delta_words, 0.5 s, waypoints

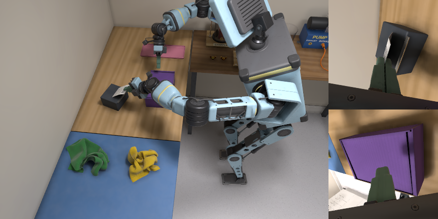R -70 1069 1148, -5 83 -56, 6 56 82, 0. L -242 1067 969, -79 49 37, 44 87 -20, 0. Base. Camera 1207, -3 79 61, 100 3 0

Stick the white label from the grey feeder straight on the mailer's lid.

R right 0 open 1 L right 185 up 24 away 69 tipaway 2 ccw 16 tipleft 6 open 1 B500500500
